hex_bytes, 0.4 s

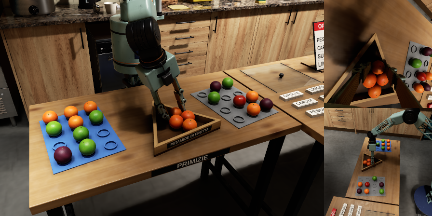R 55 537 838, 32 93 20, 78 -38 51, 60. Base. Camera 591, 1 53 85, 100 -2 0

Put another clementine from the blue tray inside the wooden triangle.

7FC7F9785800800800A8B800800800
